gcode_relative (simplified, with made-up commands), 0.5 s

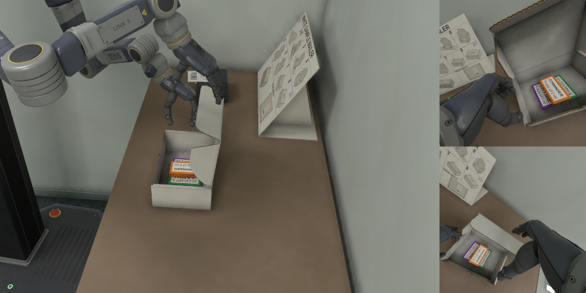R 577 -88 309, -14 -1 -99, 98 12 -14, 96, tips 15 -10 123, 21 99 126, 4 105 125, -13 104 122, -28 103 102. L 508 49 110, 2 -26 -97, -98 -21 4, 48, tips 15 -15 124, 21 -78 126, 5 -79 125, -12 -79 122, -28 -81 109. Base. Camera 766 -1025 895, -10 78 -62, 99 16 4

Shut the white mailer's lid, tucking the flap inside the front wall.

T1 G91 G1 X26.3 Y9.7 Z-2.7 A-0.6 B3.4 C0.1 S95.6
T2 G91 G1 X-0.5 Y0.2 Z0.3 A0.0 B0.0 C0.0 S47.8
